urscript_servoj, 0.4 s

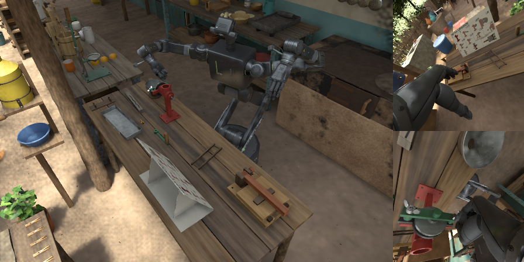R joints 89 82 -62 106 -49 96 -31, 393 -295 221, 20 92 -34, -47 -21 -86, 0, tips 21 44 80, 16 52 126, 6 44 75, -10 40 66, -22 39 60. L joints 41 114 7 101 114 -86 13, 350 455 398, 0 0 -100, -100 0 0, 96, tips 15 12 123, 21 -106 124, 4 -106 125, -13 -107 122, -28 -104 102. Torso joints 185. Base. Camera 1452 889 1171, -56 -49 -67, -62 78 -5
servoj([1.5448, 1.4345, -1.0874, 1.8443, -0.8572, 1.6758, -0.5398]) # right
rq_move(255) # right
set_thumb([0.021, 0.044, 0.080]) # right
set_index([0.016, 0.052, 0.126]) # right
set_middle([0.006, 0.044, 0.075]) # right
set_ring([-0.010, 0.040, 0.066]) # right
set_little([-0.022, 0.039, 0.060]) # right
servoj([0.7103, 1.9894, 0.1242, 1.7692, 1.9831, -1.5080, 0.2345]) # left
rq_move(0) # left
set_thumb([0.015, 0.012, 0.123]) # left
set_index([0.021, -0.106, 0.124]) # left
set_middle([0.004, -0.106, 0.125]) # left
set_ring([-0.013, -0.107, 0.122]) # left
set_little([-0.028, -0.104, 0.102]) # left
set_torso([0.185])
set_base([0.000, 0.000, 0.0000])

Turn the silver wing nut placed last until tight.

servoj([1.4818, 1.4386, -1.1171, 1.8405, -0.8941, 1.6141, -0.6029]) # right
set_index([0.017, 0.046, 0.124]) # right
set_little([-0.022, 0.039, 0.061]) # right
servoj([0.7111, 1.9893, 0.1243, 1.7691, 1.9835, -1.5086, 0.2343]) # left
set_base([0.000, 0.000, 0.0001])
